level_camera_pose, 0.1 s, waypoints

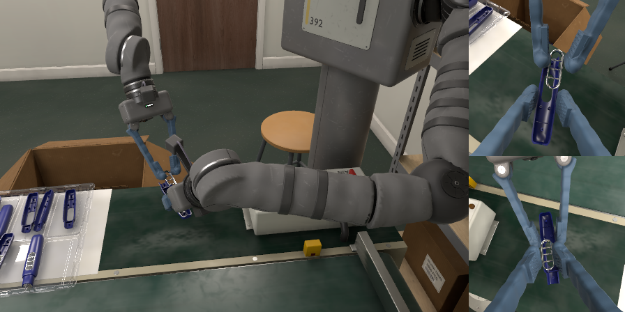R -137 518 666, 31 83 -47, -84 0 -54, 16. L -116 565 631, -39 69 60, 84 0 55, 24. Camera 657, 0 58 81, 100 -1 0
R466630417531583453416500446016 L471641408461569560584500555024

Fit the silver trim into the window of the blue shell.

R466633415530583453416500446012 L471641408461569560584500555022
